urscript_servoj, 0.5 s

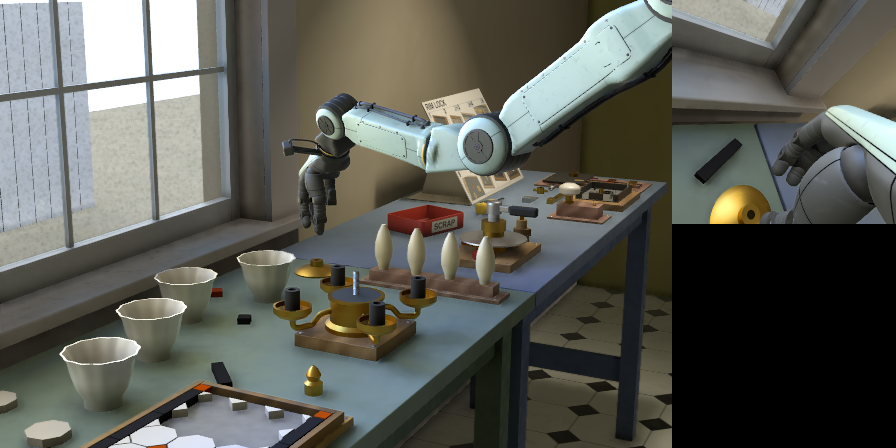R joints 47 45 54 -21 -69 36, 565 -601 904, 0 0 -100, 16 -99 0, 40, tips 19 26 149, 31 85 150, 8 85 150, -14 48 79. Torso joints 661. Base. Camera 712 1388 1377, -9 -97 -23, -100 10 0
servoj([0.8229, 0.7882, 0.9412, -0.3700, -1.1959, 0.6336])
rq_move(167)
set_thumb([0.019, 0.026, 0.149])
set_index([0.031, 0.085, 0.150])
set_middle([0.008, 0.085, 0.150])
set_ring([-0.014, 0.048, 0.079])
set_torso([0.661])
set_base([0.000, 0.000, 0.0000])

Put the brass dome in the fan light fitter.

servoj([0.8232, 0.7896, 0.9591, -0.3670, -1.2134, 0.6260])
set_thumb([0.020, 0.026, 0.149])
set_index([0.030, 0.085, 0.150])
set_torso([0.634])
set_base([0.000, 0.000, 0.0003])
